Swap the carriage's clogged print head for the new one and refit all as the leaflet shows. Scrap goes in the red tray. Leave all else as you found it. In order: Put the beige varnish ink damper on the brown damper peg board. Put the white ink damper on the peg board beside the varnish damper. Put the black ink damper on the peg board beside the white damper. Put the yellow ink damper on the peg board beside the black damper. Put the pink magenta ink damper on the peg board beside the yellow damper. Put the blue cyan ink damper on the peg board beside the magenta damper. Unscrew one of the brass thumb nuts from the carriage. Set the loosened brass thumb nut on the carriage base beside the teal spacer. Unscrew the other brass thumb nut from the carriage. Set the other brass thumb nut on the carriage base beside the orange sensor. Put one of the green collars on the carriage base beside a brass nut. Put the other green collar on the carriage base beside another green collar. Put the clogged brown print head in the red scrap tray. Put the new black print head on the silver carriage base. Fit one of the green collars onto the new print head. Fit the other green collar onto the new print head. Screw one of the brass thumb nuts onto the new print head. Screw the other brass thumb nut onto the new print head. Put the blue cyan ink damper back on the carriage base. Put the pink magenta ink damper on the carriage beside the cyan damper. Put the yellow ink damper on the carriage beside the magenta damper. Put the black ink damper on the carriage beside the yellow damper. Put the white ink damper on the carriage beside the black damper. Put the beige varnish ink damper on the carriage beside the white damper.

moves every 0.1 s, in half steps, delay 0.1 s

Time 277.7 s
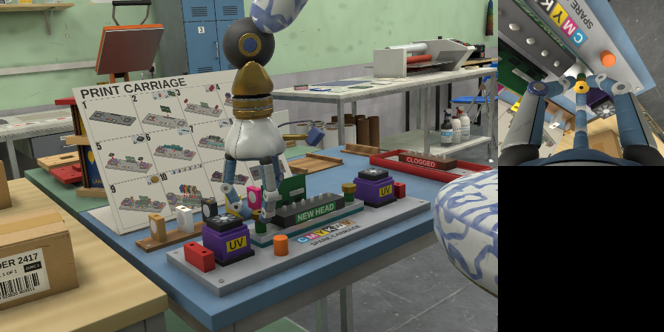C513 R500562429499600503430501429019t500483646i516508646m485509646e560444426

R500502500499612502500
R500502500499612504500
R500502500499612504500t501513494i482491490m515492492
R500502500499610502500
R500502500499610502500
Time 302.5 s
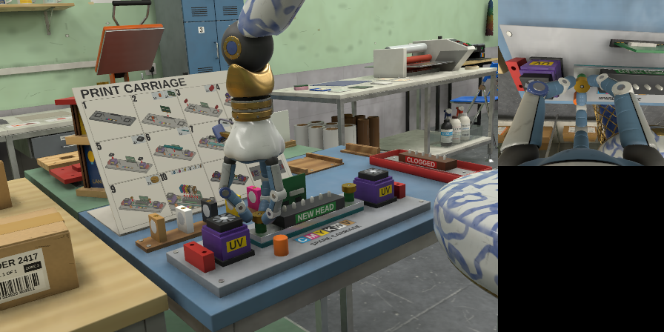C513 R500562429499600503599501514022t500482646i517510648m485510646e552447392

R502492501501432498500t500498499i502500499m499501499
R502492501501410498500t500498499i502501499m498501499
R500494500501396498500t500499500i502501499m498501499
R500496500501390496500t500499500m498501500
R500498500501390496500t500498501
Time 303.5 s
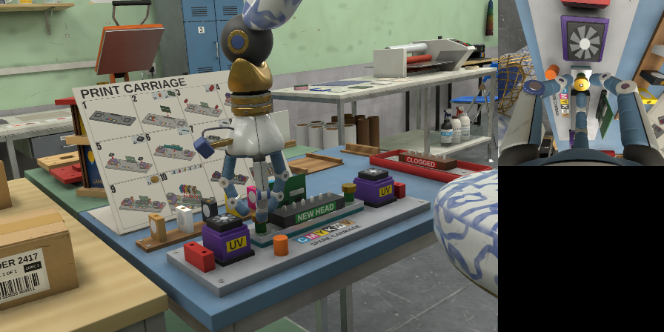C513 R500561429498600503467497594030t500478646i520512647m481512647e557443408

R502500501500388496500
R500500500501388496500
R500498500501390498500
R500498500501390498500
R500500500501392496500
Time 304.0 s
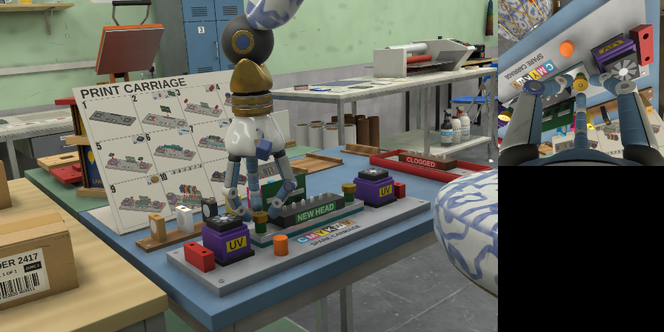C513 R500561429499600503402498520030t500478646i520512647m480512647e559442416

R500500500501390496500
R500500500500390496500
R501500503500390496500
R499500502501390498500e506504524
R500500500501390498500
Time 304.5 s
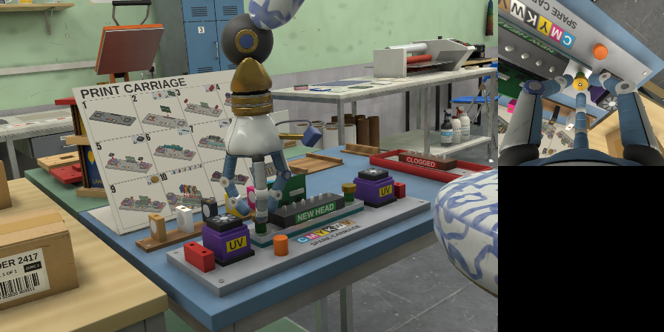C513 R500561429499600503432501427030t500478646i520512647m480512647e560443424

R501498498501390498500
R500498500501390496500
R502500501501390496500
R500500500501390498500
R500502500501392498500
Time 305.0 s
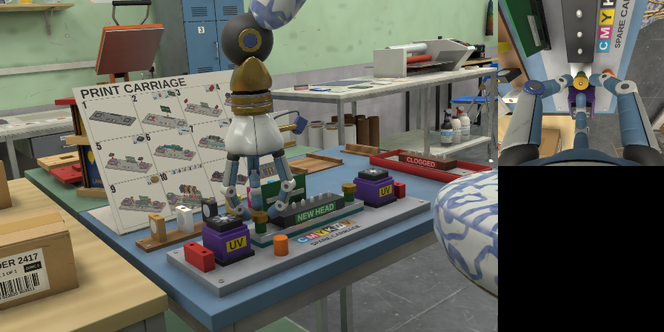C513 R500561429499600503528503404030t500478646i520512647m480512647e562445432

R499506502501402498500
R499512502501416498500
R502508501500450500500
hold
hold
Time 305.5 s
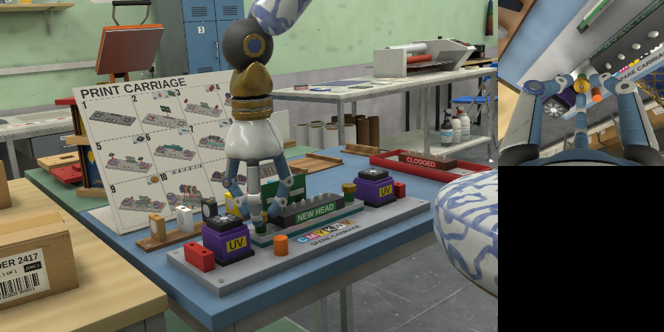C513 R500562429499600502583502444030t500478646i520512647m480512647e562448438

hold
R500500500500502500500t500502500i497498500m502499500
R500500500500504500500t500505500i495497500m504498500
R500500500500506500500m504498500
R500500500500512500500t500505500i495497500m504497500
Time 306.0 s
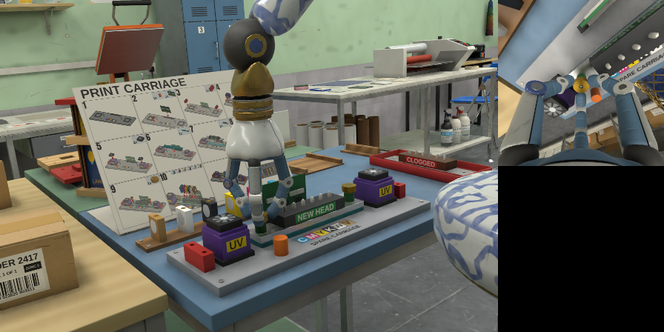C513 R500562429499600503582503442024t500481647i517510647m483510647e562448437

R500500500500538500500t500499500i500500499m504497500
R500500500499568502500t500502499i497498498m501499499
R500500500499590502500t500509496i489494494m509495495
R500500500499602502500t500516493i481490490m516490490
R500500500499608502500t500519491i476489487m520487487
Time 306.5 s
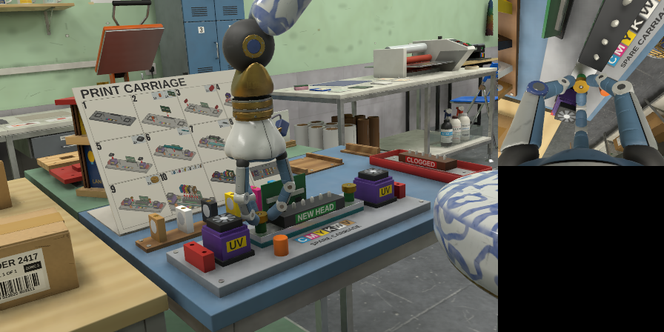C513 R500563429499600503531503405020t500482646i516507646m485510646e561446432

R501498498499610504500t500517491
R499498497499610504500
R499498497499610502500i477491487
R498498499499608502500
R498498499499608504500
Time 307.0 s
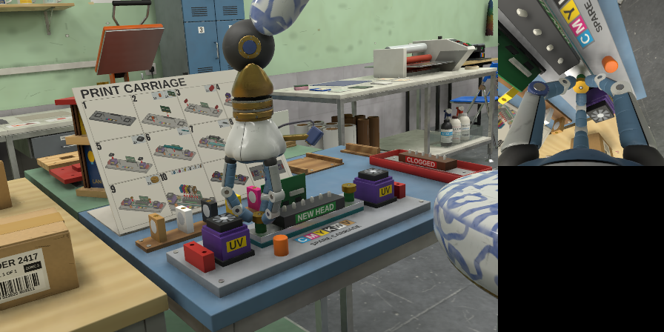C513 R500563429499600503444502417019t500483646i515507646m485509646e559444425

R498498499499610504500
R498498499499610504500
R498498499499610502500
R498498499499608502500
R498498499500608504500i478492488m520487487e491498462
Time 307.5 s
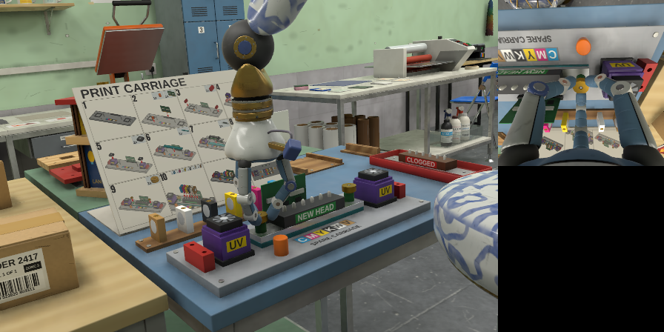C513 R500563429499600502400499504019t500483646i515507646m485509646e558444418

R500498500500608504500
R500498500499608504500
R500498500499610502500
R500498500499610502500
R500498500501608503500
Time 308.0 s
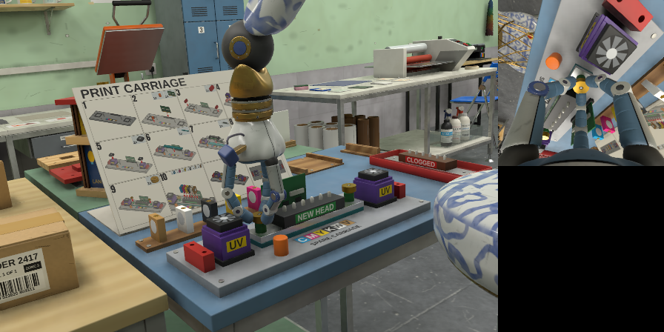C513 R500563429499600502460498591019t500483646i515508646m484509646e555444407

R500498500500608504500
R500498500500610504500t500516492i477492487m520485486
R502498501499610504500
R502498501499608502500
R502498501499608502500i475495487m519483487
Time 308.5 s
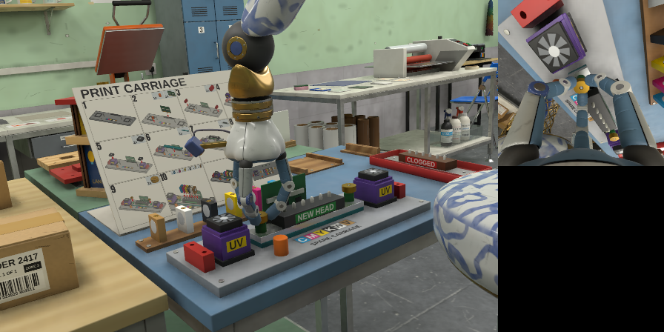C513 R500563429499600502555499583019t500484646i517505646m487512646e553445399

R500498500501610503500i473498487m517481487
R503498499500612504500
R500500500500496500500i472501487m514477487
hold
Ri471502487m513475487
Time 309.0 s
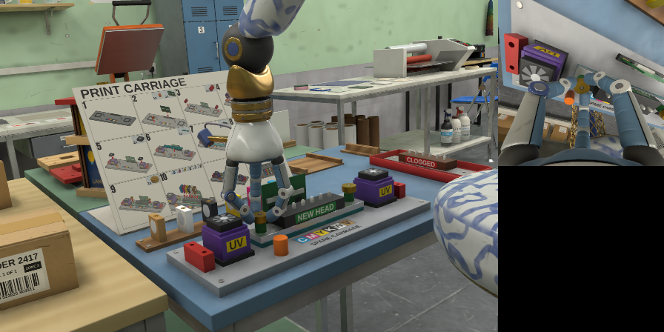C513 R499563429499600503583500556018t500484646i516505646m486512646e552446396

hold
hold
R500500500500500500500t500515493i473501487m516477486
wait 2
Ri473502487m516476486
hold
R500500500500500500500
Rm516475485
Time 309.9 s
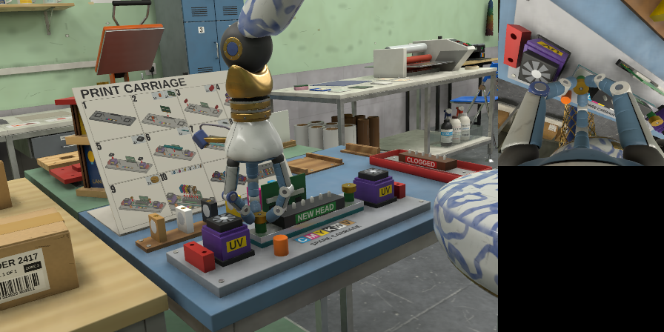C513 R499563429499600503582499557019t500484646i515507646m485512646e552446396

hold
hold
R501500496500504500500t500509496i485497493m513487492
R503500497t500502499i497500499m502497499
R503500497t500499500i500501500m499500500
Rt500499500i500502500m498500500
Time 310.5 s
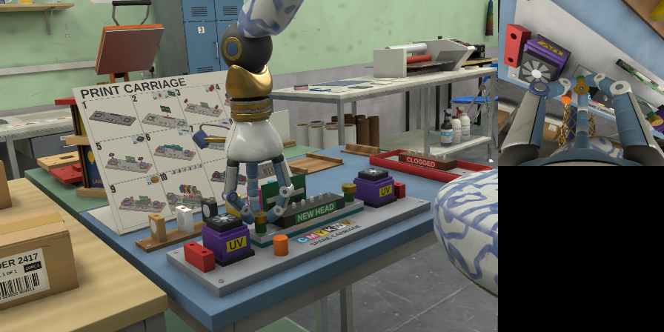C513 R499563429499600503582499557020t500484646i516506647m485513646e552446396

Rt500498500i500503500m497500500
R503498499t500497500i500503500m497500500
R502484501t500496500i501504499m496501500
R500466500m499501500
R499444502500498500500i501502499
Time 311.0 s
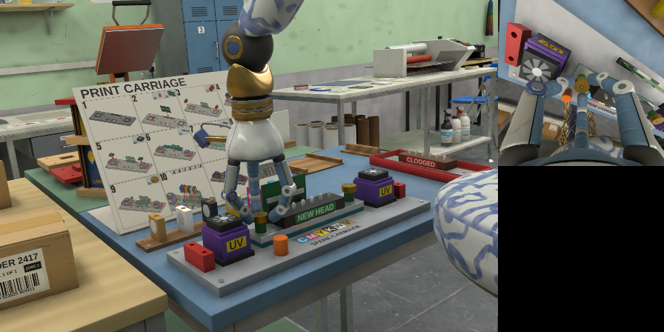C513 R500562429499600503583499556028t500480646i519509647m481514647e553446396

R502430507500490500500t500497500i503502500m499500500
R507432533500462500500t500492500i507505500m493502500
R511442556498434499500t500489500i509506500m490503500
R513464567499414497500
R514484565501404498500
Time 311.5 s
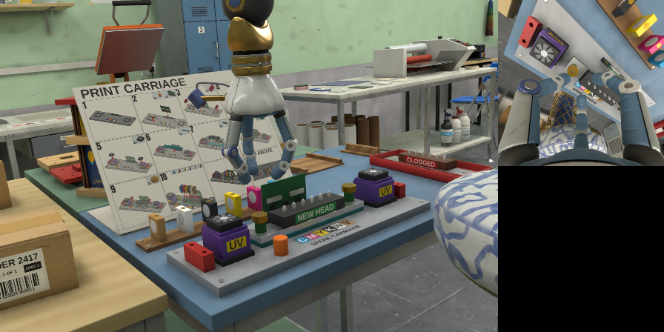C513 R501545437498600502558500581046t500469646i526515646m473516647e562439403

R513494563500402500500t500498500
R513498563498402499500
R513500563499402497500
R512502560501400498500
R513502561500402500500
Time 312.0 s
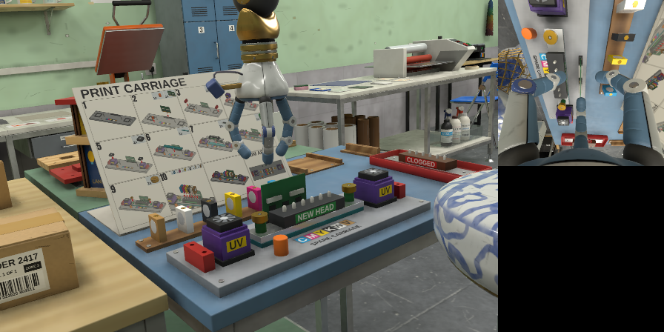C513 R505543454499600500472500596052t500466646i529517646m471517647e563439416

R513500563500402500500
R513500563500402500500
R513500561500400500500e500512539
R512504560500402500500e500512539
R512510558502402501500
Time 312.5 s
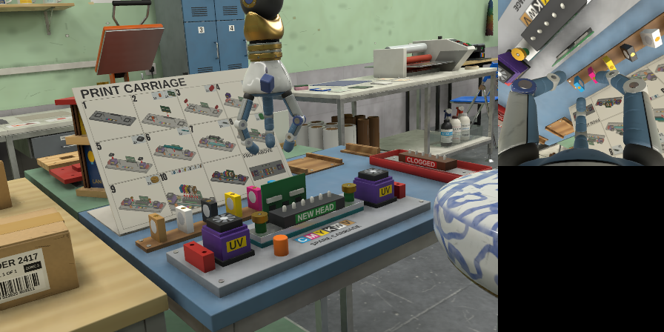C513 R508544470499600499407500537052t500466646i529517646m471517647e564442428

R513522556502400501500
R511534551502402501500
R507554539502412501500
R506568528502428501500
R505560515502456501500
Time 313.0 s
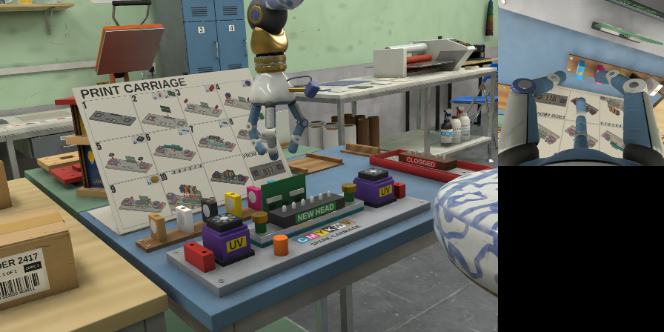C513 R511553483500600499411499453052t500466646i529517646m471517647e563449441

R502540505502482501500
R500520500
R500510500500500500500
hold
hold
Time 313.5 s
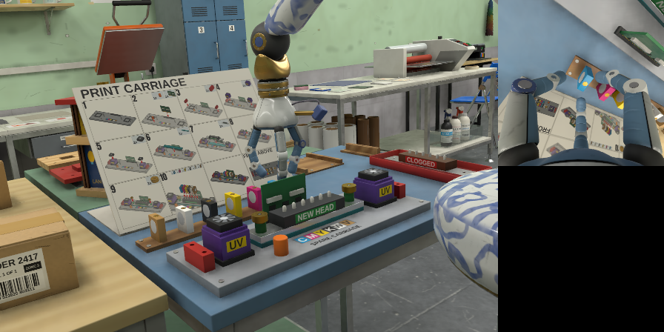C513 R511561484500600500419500442052t500466646i529517646m471517647e562451443

hold
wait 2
R498514499
R497526501
R497530501
R500524500
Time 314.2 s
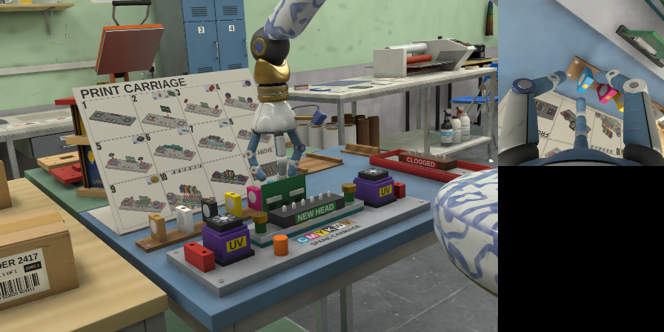C513 R511564484500600500419500442052t500466646i529517646m471517647e561453444

R500516500
R500508500
hold
R501500498t500502500i498499500m502498500
Rt500504500i496498500m504497500
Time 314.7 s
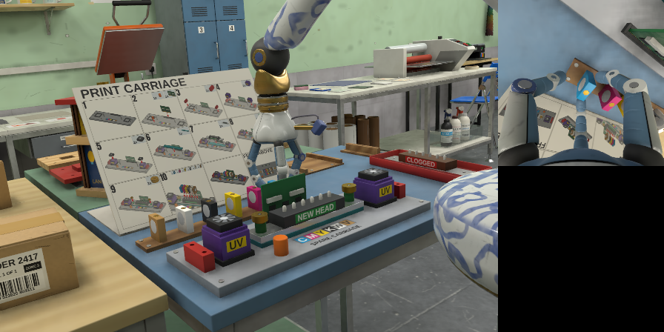C513 R510568484500600500419500442052t500466646i529517646m471517647e560454445

Rt500504500m504497500
Rt500504500i497498500m505498500
Rt500504500i497498500m505498500
Rt500504500i496498500m505498500
Rt500504500i501501500m500501500
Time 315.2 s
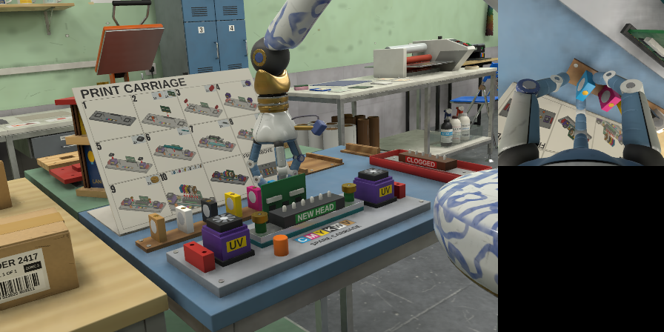C513 R510568484500600500419500442041t500473646i525514647m476514647e560454445

Rt500504500i501501500m499501499
Rt500504500
Rt500504500
Rt500504500
Rt500504500
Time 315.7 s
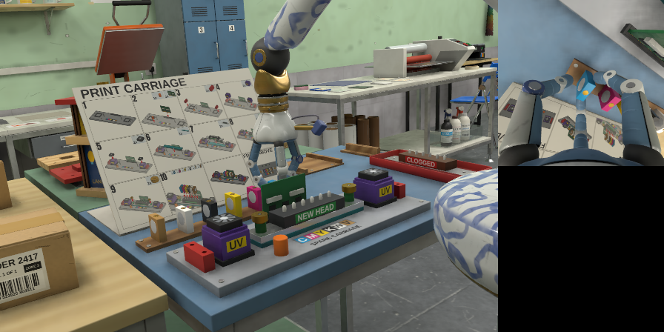C513 R510568484500600500419500442038t500479646i526515647m475514646e560454445

Rt500504500
Rt500504500
Rt500504500
Rt500504500
Rt500504500
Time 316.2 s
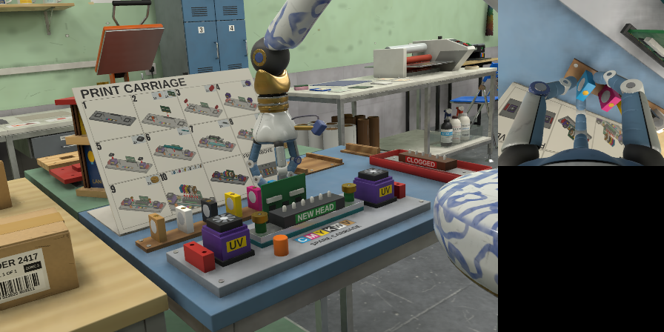C513 R510568484500600500419500442034t500485646i526515647m475514646e560454445

Rt500504500
Rt500504500
Rt500504500
Rt500504500
Rt500504500
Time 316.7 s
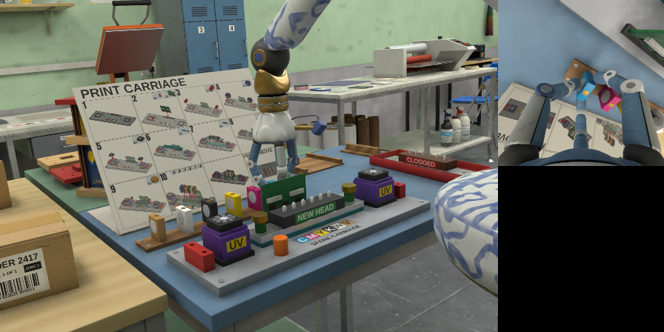C513 R510568484500600500419500442030t500492646i526515647m475514646e560454445

Rt500501499i497498499m502499499
Rt500508496i487493496m512493496
Rt500514491i478488490m521488491
Rt500517489i475487487m524487488
hold
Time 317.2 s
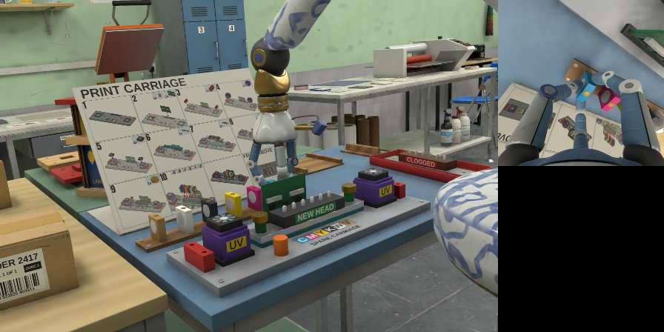C513 R510568484500600500419500442022t500496645i524513646m477512645e560454445

Rt500514491
Ri477487488
hold
hold
R502490501
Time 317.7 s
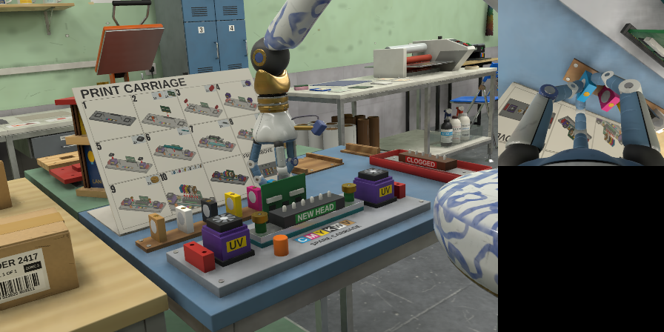C513 R510568484500600500419500442022t500496644i523512646m477512645e560454445

R502478501
R500460500
R499442497
R500422489501500498500
R500408477
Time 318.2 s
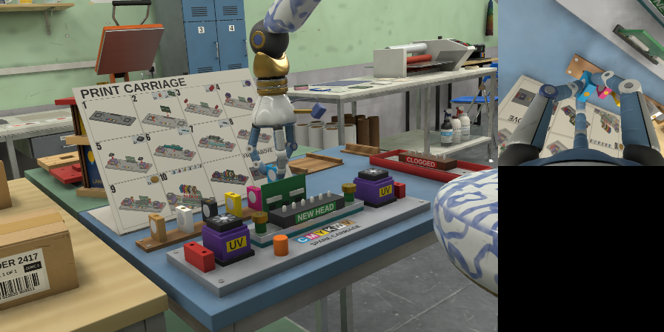C513 R511556483500600500419500442022t500496644i524512646m477512645e564449441

R500412455
R501428434
R502456415
R503482403
R503496396
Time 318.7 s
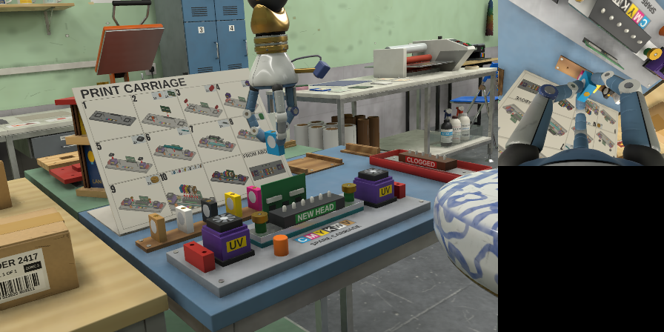C513 R511540465500600501419501442022t500496644i524512646m477512645e571438428

R504500394t500513492i476488488m524489488
R503506396
R505518403
R503540430
R502558460
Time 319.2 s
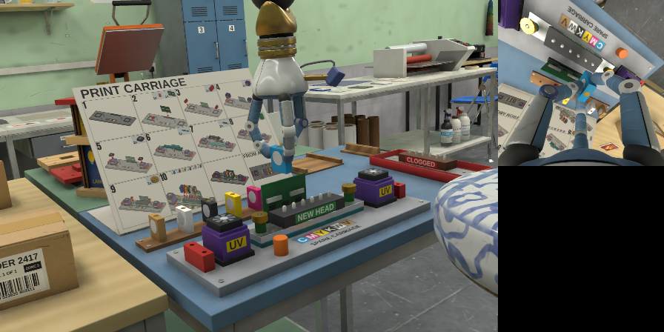C513 R512545440500600501419501442022t500496644i524512646m478513645e574434419

R501552485
R501534496
R500518500
R500510500
hold
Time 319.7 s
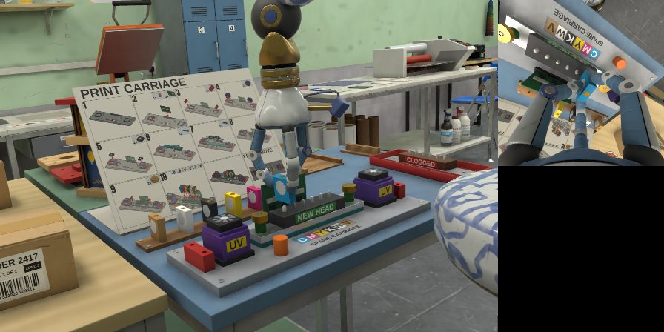C513 R512553438501600500419501442022t500496644i524512646m478513645e569437420

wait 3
Ri475489488
hold
hold
R500500500496502505500
R500504500491506512500
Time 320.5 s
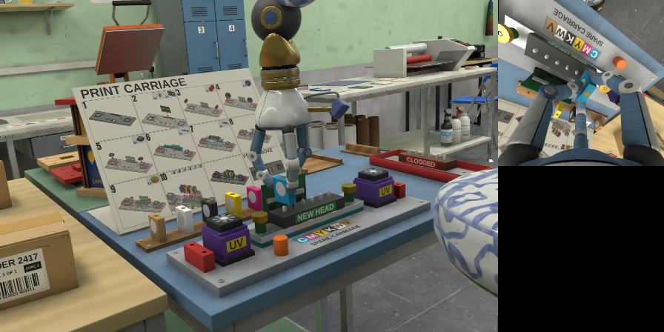C513 R512553438500600500419500442022t500496644i523513646m478513645e570436421

R502506501491506514500
R500508500t500512493m524488487
R500510500
R500512500
R500512500
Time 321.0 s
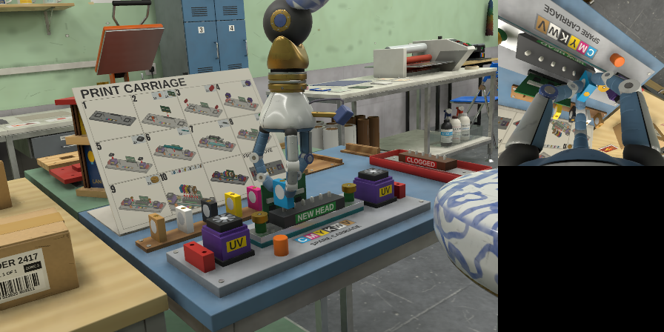C513 R512556438493600495417492445022t500496644i523513646m477512645e571437423

R500510500
R500508500
Re496502494
hold
R500500500
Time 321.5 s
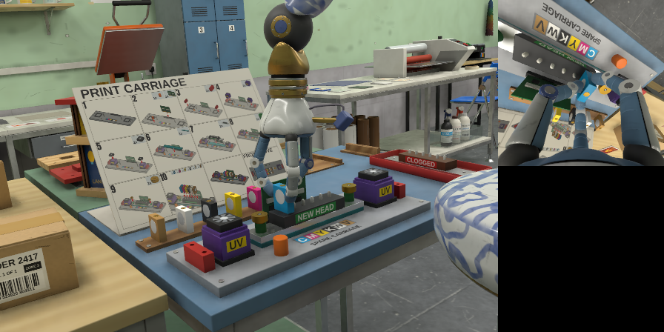C513 R512557438493600495417491445022t500496644i523513646m478512645e570437422

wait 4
Ri475489487m525490487
R500504500
R500508500
R500512500
R500516500
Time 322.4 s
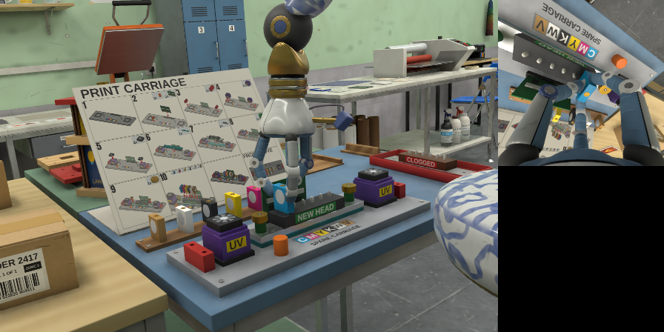C513 R512557438493600495417491445021t500497644i523513645m478512645e570437423

R500520500
R500524500t500514491i477487489m522487489
R500500500500500500500
hold
hold
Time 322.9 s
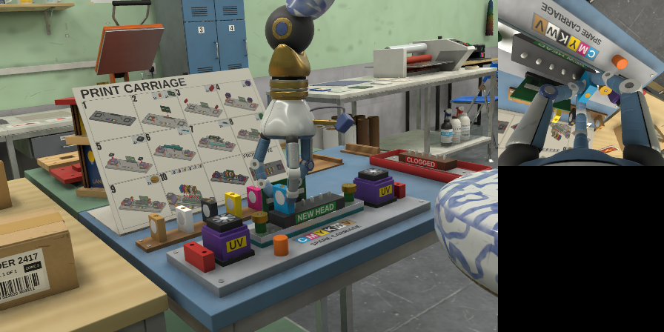C513 R512557438492600495417491445021t500497644i524512645m478513645e570437423

hold
hold
hold
R500498500
R500496500
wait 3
R500498500500502500500t500508495i488494495m512494495
Rt500501500i499500500m501500500
Rt500499500i501500500m499500500
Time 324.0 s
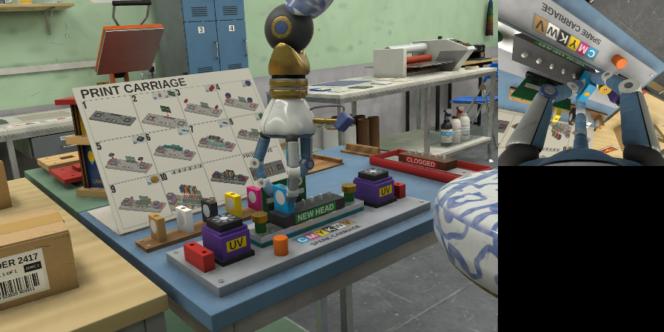C513 R512557438493600495417491445022t500496644i524512646m477512645e570437422

Rt500499500i501501500m499500500
Rt500498499i501501499m499501499
R500496500t500498500i501501500m498501500
R500482500t500485500i507506500m492505500
R500466500t500474502i511508501m488508501
R497448507500498500500m491506501
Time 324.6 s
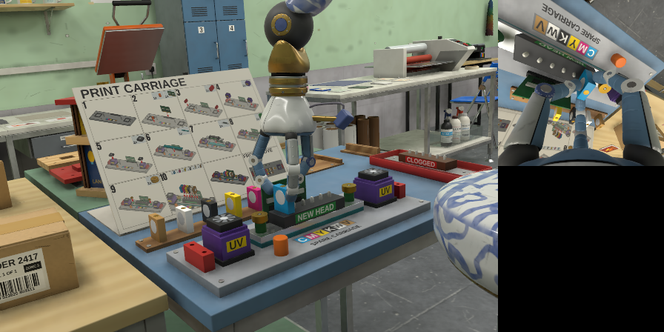C513 R512555438493600495417491445039t500485645i530516646m471516646e572436421

R494438521501498498500t500487501i504503500m496503501
R484452554501498496500i499500500m501500500
R474474586501498496500i497499500m503499500
R469492606502498494500i496498500m503498500
R468500608504498495500i496498500m504498500
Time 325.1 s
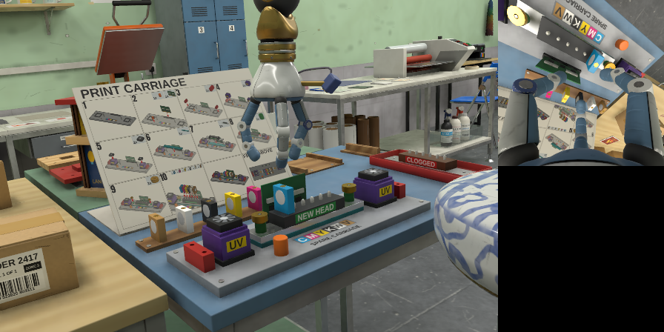C513 R508543451495600496418493444059t500466647i534520647m466520647e571438426

R469516604506498496500i496498500m504498500
R472534596506498496500i497498500
R479558571504498495500
R487574546504498495500
R492566521
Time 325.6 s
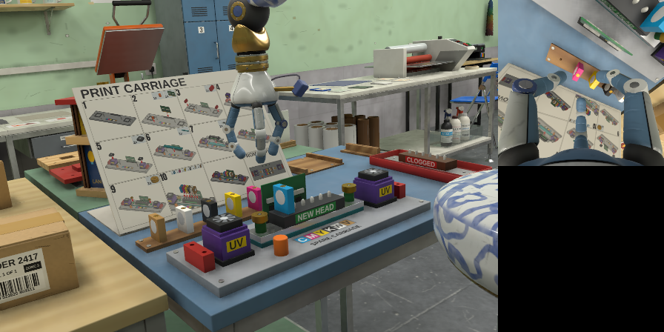C513 R501552475501600499419500442053t500466647i530517647m471517646e559451439

R497546507
R502524501
R501510498
R499504497502500501500
hold
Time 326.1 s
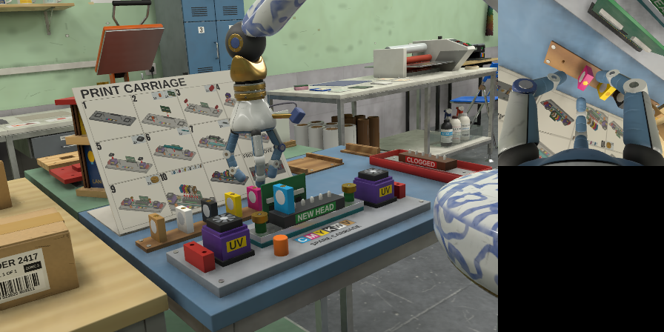C513 R500561477501600500419501442052t500466647i530517647m471517646e557454441

hold
hold
hold
R499514502499500502500
R499528502
R502532501
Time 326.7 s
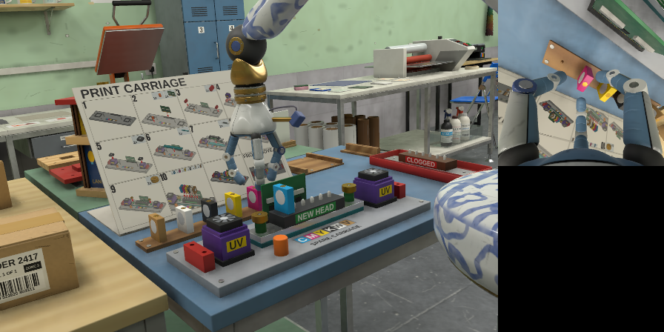C513 R500564477500600500419500442052t500466647i530517647m471517646e556455442

R500526500
R500516500500498500500
R500508500
hold
hold
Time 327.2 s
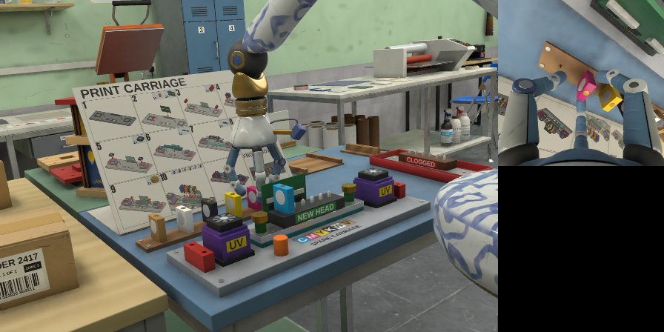C513 R500568477500600500419500441052t500466647i530517647m471517646e555457443

R500500500t500503500i498499500m502498500
Rt500505500i496498500m504497500
Rt500505500i496498500
Rt500505500i496498500m504498500
Rt500505500i496498500m504498500
Rt500505500i496498500m504498500
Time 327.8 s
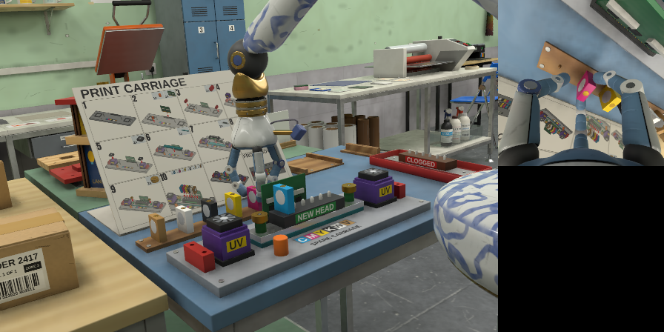C513 R500568477500600500419500441040t500474647i525514647m475514647e555457443

Rt500505500i500501500m500501500
Rt500505500i500501500
Rt500505500m500501500
Rt500505500
Rt500505500
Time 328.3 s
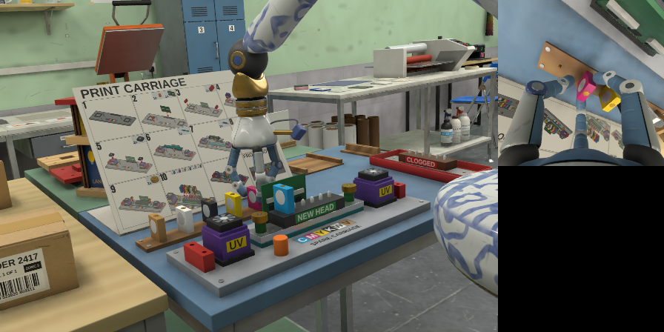C513 R500568477500600500419500441036t500482647i525515647m475515647e555457443

Rt500505500
Rt500505500
Rt500505500
Rt500505500
Rt500505500
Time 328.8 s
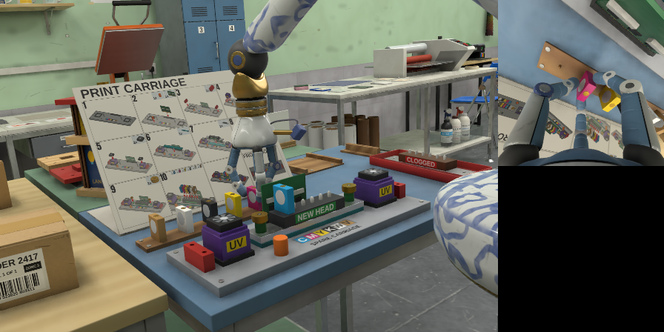C513 R500568477500600500419500441030t500490647i525515647m475515647e555457443

Rt500505500
Rt500501499i498499499m502499499
Rt500504497i491495497m509495497
Rt500510494i483490493m517490493
Rt500516490i476486487m524486487
